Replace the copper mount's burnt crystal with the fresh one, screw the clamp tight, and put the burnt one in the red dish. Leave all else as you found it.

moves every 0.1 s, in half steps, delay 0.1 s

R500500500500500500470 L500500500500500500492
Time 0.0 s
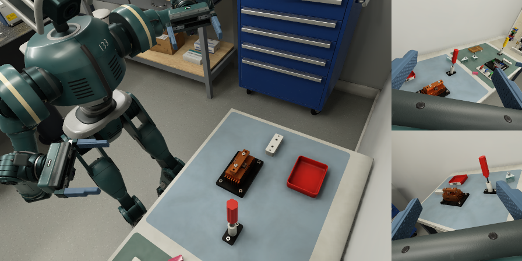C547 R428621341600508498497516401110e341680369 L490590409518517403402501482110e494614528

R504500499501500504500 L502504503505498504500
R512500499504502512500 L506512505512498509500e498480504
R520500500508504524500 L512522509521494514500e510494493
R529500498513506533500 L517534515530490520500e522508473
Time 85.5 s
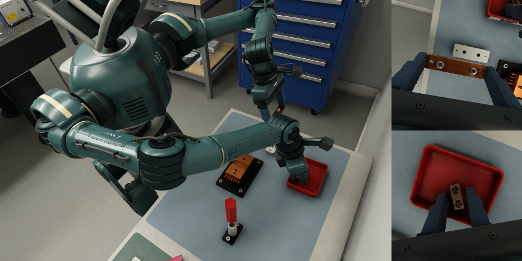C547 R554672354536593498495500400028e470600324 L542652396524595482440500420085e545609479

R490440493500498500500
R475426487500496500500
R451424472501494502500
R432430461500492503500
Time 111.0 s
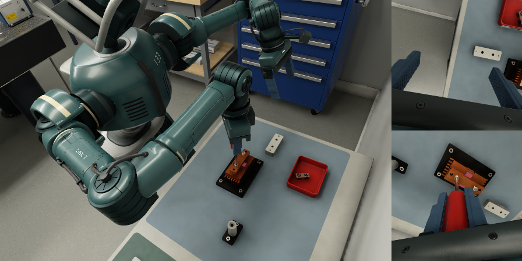C547 R507639358500600500497500600024e455594306 L549636409525595481440500420102e539606492

R500504500500616500500
R500504500500616500500e496482501
R500504500500616500500
R500504500499616498500
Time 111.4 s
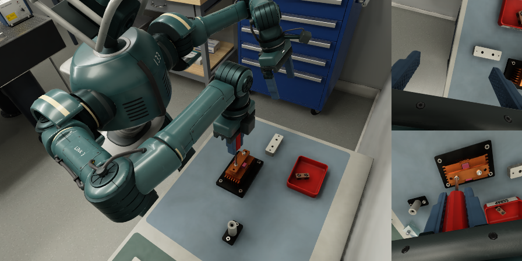C547 R507639358500600500571500571024e454591306 L549636409525595481440500420102e539606492

R500504500499616498500
R500504500499616498500
R500504500500614500500e495478504
R500504500500614500500
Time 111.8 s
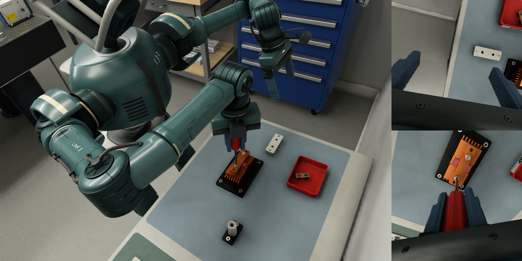C547 R507639359500600500600500496024e454588307 L549636409525595481440500420102e539606492

R500504500499616498500
R500504500499616498500
R500504500499616498500
R500504500499616498500
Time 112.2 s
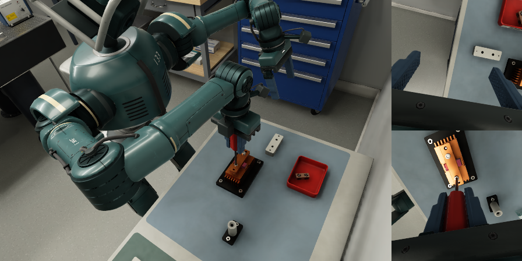C547 R507639359500600500565500424024e453583308 L549636409525595481440500420102e539606492

R500504500499614498500e493474508
R500504500499616498500
R500504500499616498500
R500504500500614500500
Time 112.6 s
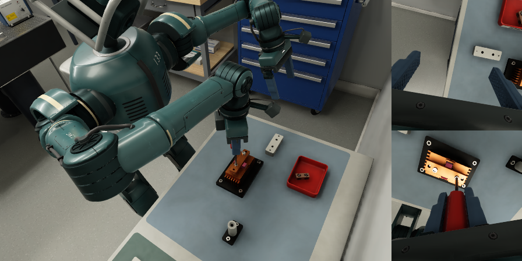C547 R507639359500600500488500401024e451578309 L549636410525595481440500420102e539606492

R499504498500616500500e493470513
R499504498497616500500
R499504498497616500500
R499504498497614500500
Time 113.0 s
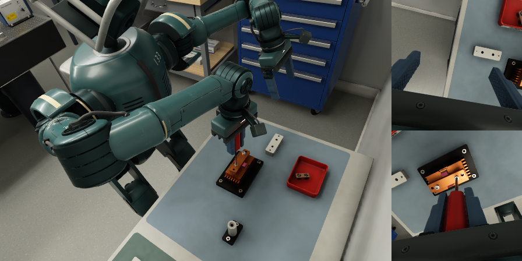C547 R507639359500600501419501442024e450573312 L549636409525595481440500420102e539606492

R499504498498614501500
R499504498498616501500
R499504498498606501500
R499498498497552500500
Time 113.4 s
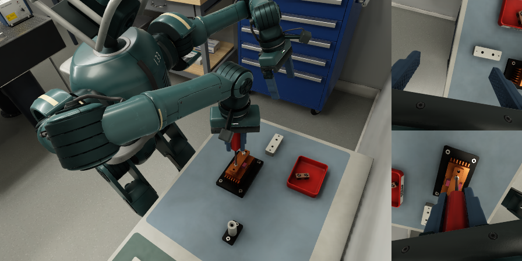C547 R507639359500600501402500520024e449567315 L549636409525595481440500420102e539606492

R499492498498492501500
R499490498500440503500
R499494498501408502500
R500498500500392500500
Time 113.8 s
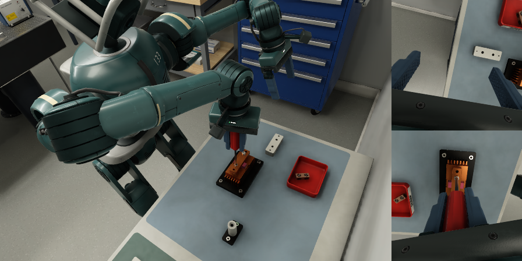C547 R507638358499600500403499524024e449566316 L549636409525595481440500420102e539606492

R501500502500388500500e506524485
R501500502501390502500
R500500500501390502500
R500500500501390502500
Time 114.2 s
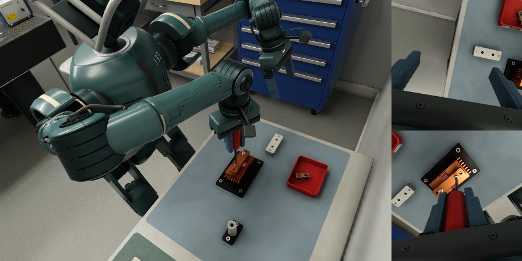C547 R507638359500600500415500448024e450572312 L549636409525595481440500420102e539606492

R500500500501388502500
R501500502501388502500
R500500500500390500500
R500500500501390502500e502518493
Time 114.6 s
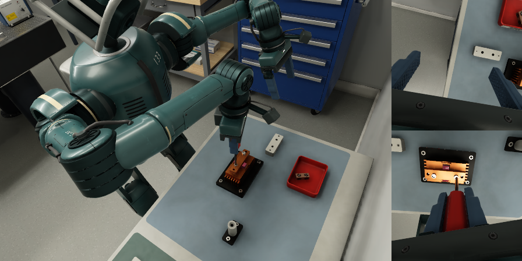C547 R507638358499600500479500402024e452578309 L549636409525595481440500420102e539606492

R500500500501388502500
R501498502501390502500
R500500500501390502500
R500500500501390502500
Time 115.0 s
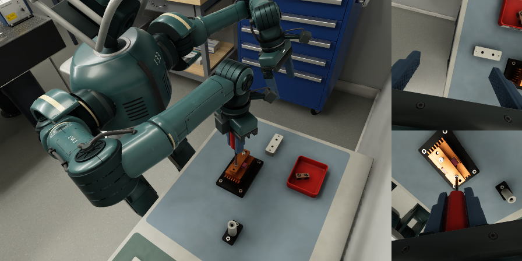C547 R507638359500600500556500417024e453583308 L549636409525595481440500420102e539606492

R500500500501388502500
R498500501501388502500
R500500500501388502500e503514498
R500500500501390502500
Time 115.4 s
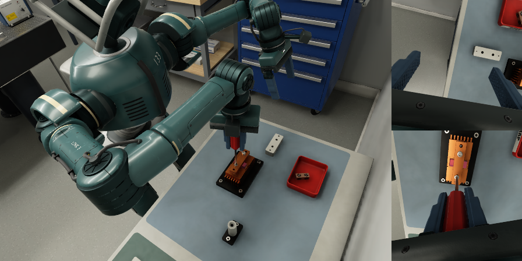C547 R507638359500600500598500483024e454588307 L549636409525595481440500420102e539606492

R500500500501390502500
R501500502501388502500
R500500500501388502500
R500500500500390500500
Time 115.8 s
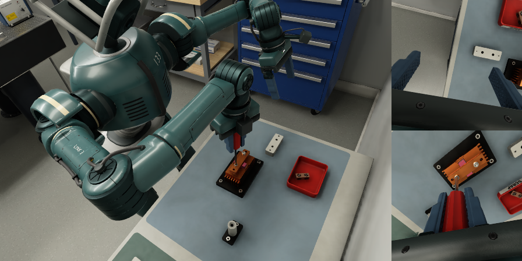C547 R507638358499600500581501559024e455591307 L549636409525595481440500420102e539606492

R498500501500390500500
R498498501501388502500e502508499
R500500500501396502500
R502508499501434502500
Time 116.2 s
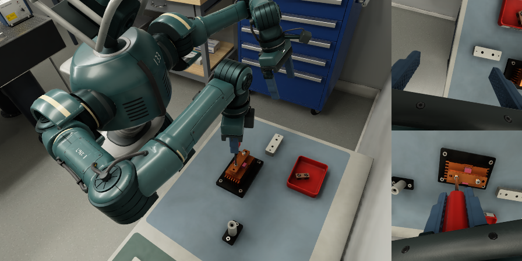C547 R507638359500600500513500599024e455594306 L549636409525595481440500420102e539606492

R500514500500474500500
hold
hold
R500504500
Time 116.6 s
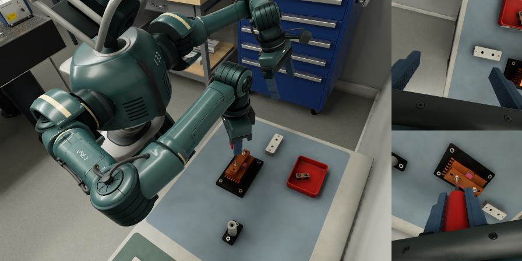C547 R507639359500600500483500599024e455596306 L549636409525595481440500420102e539606492

hold
R500504500501508502500
R500504500500546500500
R500504500500588500500
R500504500500612500500
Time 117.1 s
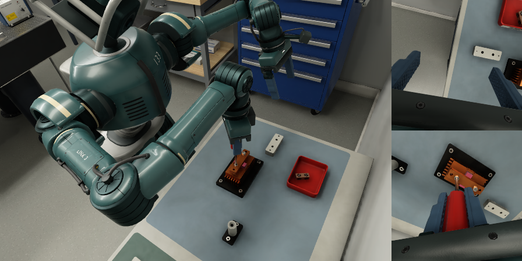C547 R507639358500600500496500600024e455596306 L549636409525595481440500420102e539606492

R500504500500616500500
R500504500499616498500e496482501
R500504500499616498500
R500504500499616498500
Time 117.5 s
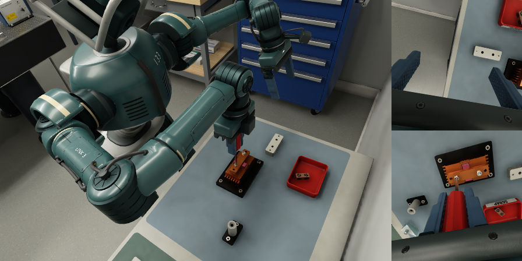C547 R507639359500600500569500572024e455593306 L549636409525595481440500420102e539606492

R500504500500616500500
R500504500500616500500
R500504500499616498500e494478502
R500504500499616498500
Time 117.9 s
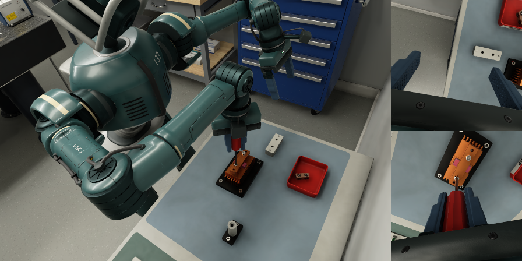C547 R507639359500600500600500498024e454590307 L549636409525595481440500420102e539606492

R500504500499616498500
R500504500499618498500
R500504500499616498500
R500504500499616498500e494478505
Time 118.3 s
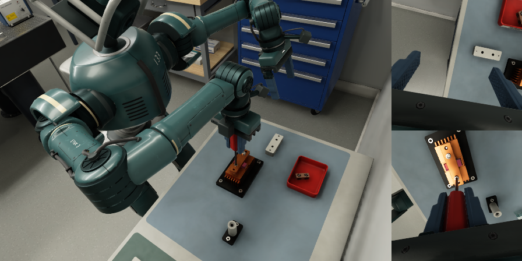C547 R507639359500600500566500425024e453585308 L549636409525595481440500420102e539606492

R499504498499616498500
R499504498499616498500
R499504498499616498500e493474508
R499504498500616500500
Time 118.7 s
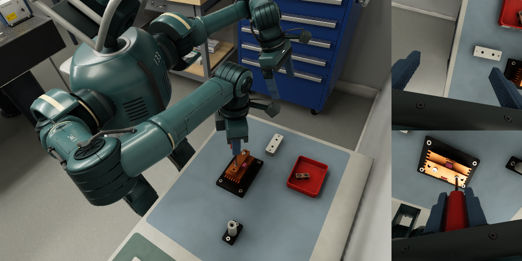C547 R507639359500600500490500401024e452581309 L549636410525595481440500420102e539606492

R499504498500616500500
R500504500498616501500
R500504500497614500500e496468518
R499504498497614500500
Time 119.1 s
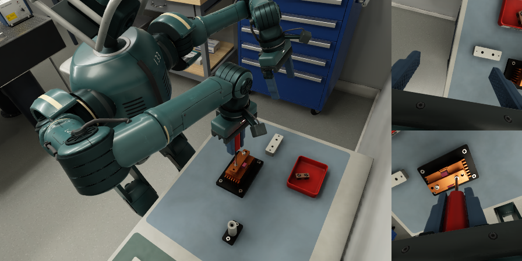C547 R507639359500600501419501441024e451576310 L549636409525595481440500420102e539606492

R499504498497616500500
R499504498498616501500
R499504498498606501500
R499498498498554501500
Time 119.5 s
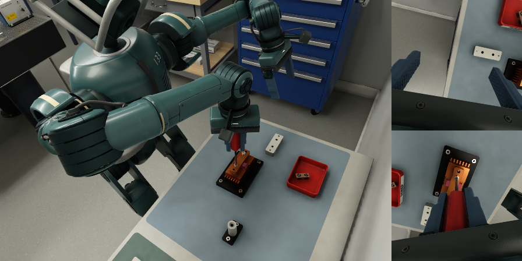C547 R507639359500600500402500519024e449569314 L549636409525595481440500420102e539606492

R499492498498492501500
R499490498498438501500
R499494498501406502500
R500498500501392502500
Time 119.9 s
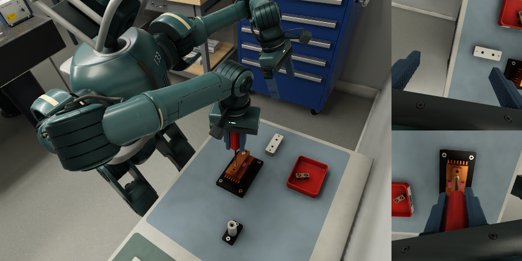C547 R507638359500600500403500524024e449568314 L549636409525595481440500420102e539606492

R502500499501390502500
R501500502500390500500
R501500502500390500500e504522489
R500500500501388502500
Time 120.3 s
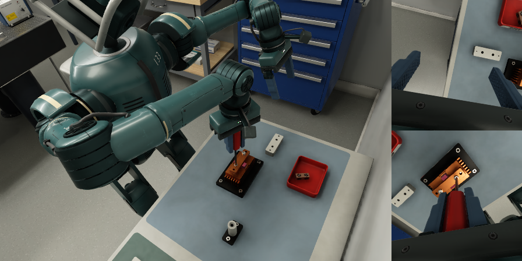C547 R507638358500600500415500448024e451575311 L549636409525595481440500420102e539606492

R500500500501390502500
R500500500501390502500
R500500500501390502500
R500500500501388502500e504518495
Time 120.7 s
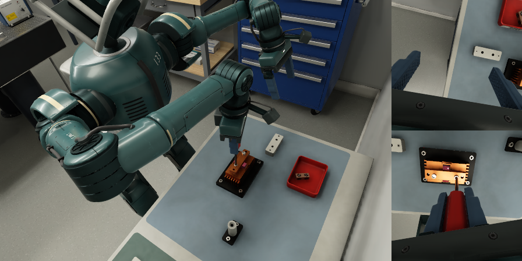C547 R507638358500600500479500402024e452580309 L549636409525595481440500420102e539606492

R500500500501390502500
R500498503501390502500
R500500500501388502500
R500500500501388502500
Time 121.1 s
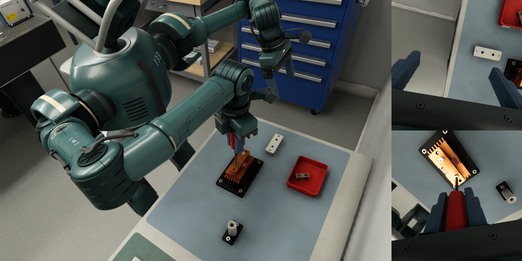C547 R507638359499600500556500417024e453584308 L549636409525595481440500420102e539606492

R500500500501390502500
R501500502503390500500
R498500501501390502500e503514498
R500500500500388500500
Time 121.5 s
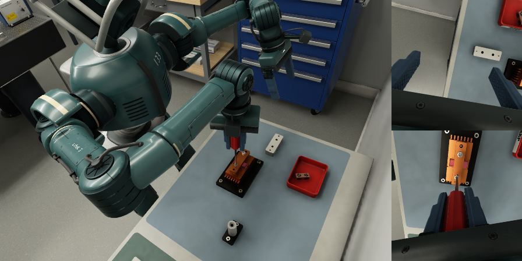C547 R507638359500600500599500483024e454589307 L549636409525595481440500420102e539606492

R500500500500388500500
R500500500501388502500
R500498500501390502500
R500500500501390502500
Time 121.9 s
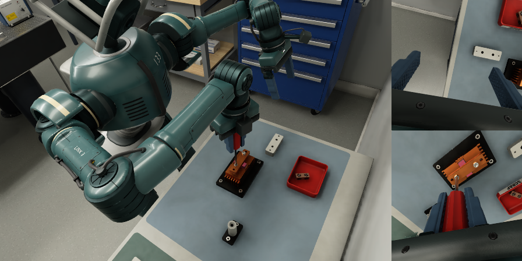C547 R507638359500600500580500560024e455592306 L549636409525595481440500420102e539606492

R500500500501388502500
R500500500500388500500e503508500
R500500500500396500500
R498506501500434500500
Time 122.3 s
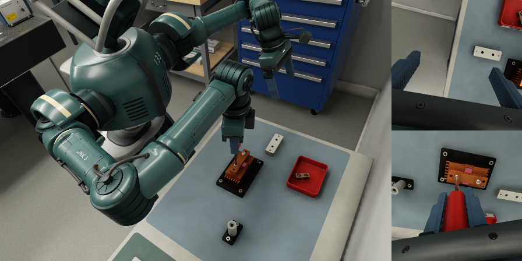C547 R507638358500600500513500599024e455596306 L549636409525595481440500420102e539606492

R498514501
R500510500500496500500
hold
R500504500
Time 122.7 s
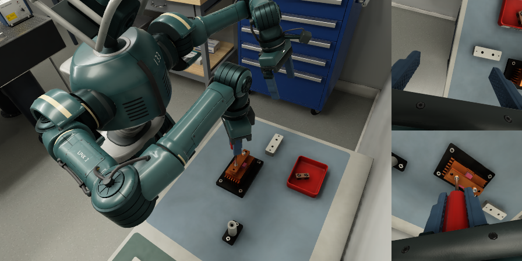C547 R507639358500600500483500599024e456597306 L549636409525595481440500420102e539606492

hold
R500504500501508502500
R500504500500546500500
R500504500500588500500
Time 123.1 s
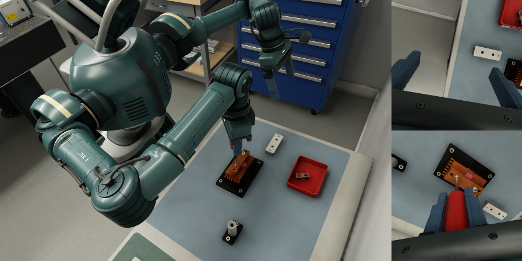C547 R507639358500600500488500599024e456597306 L549636409525595481440500420102e539606492

R500504500500612500500
R500504500500616500500
R500504500500616500500e496482501
R500504500500616500500
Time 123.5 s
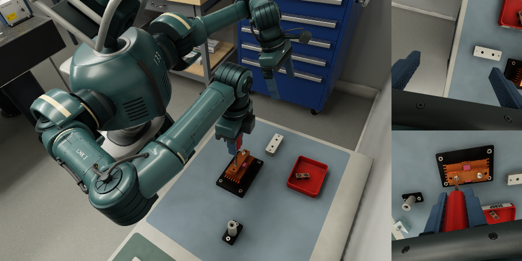C547 R507639358500600500561500579024e455595306 L549636409525595481440500420102e539606492

R500504500499616498500
R500504500499616498500
R500504500500616500500
R500504500500616500500
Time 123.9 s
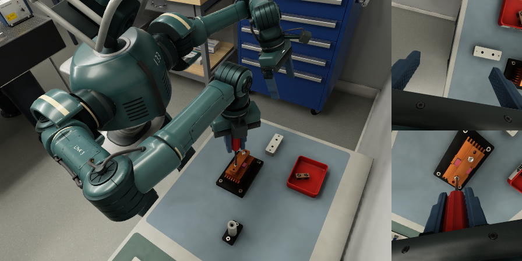C547 R507639359500600500600500509024e454591306 L549636409525595481440500420102e539606492

R500504500499616498500
R500504500499616498500e494478502
R500504500499616498500
R500504500499616498500
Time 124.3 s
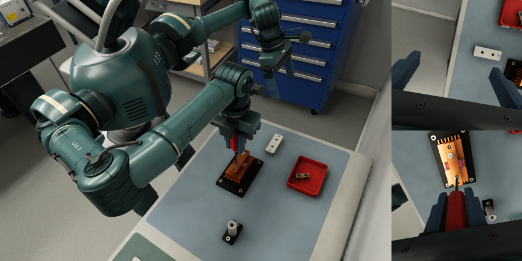C547 R507639359500600500574500433024e454588307 L549636409525595481440500420102e539606492

R500504500499616498500
R499504498499616498500
R499504498500616500500e494476505
R499504498500616500500
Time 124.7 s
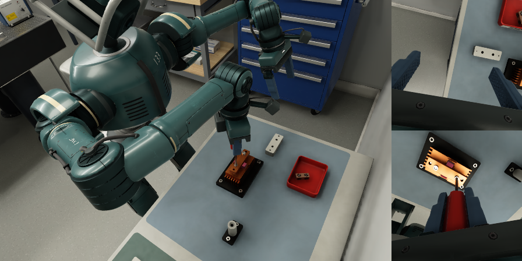C547 R507639359500600500500500400024e453584308 L549636409525595481440500420102e539606492

R500504500499616498500
R500504500497616500500
R499504498498614501500
R499504498500614500500
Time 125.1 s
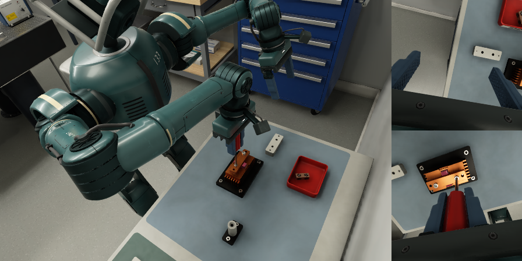C547 R507639359500600500426500432024e452579309 L549636410525595481440500420102e539606492

R499504498499616498500e493470513
R499504498497616500500
R499504498498616501500
R499504498498606501500
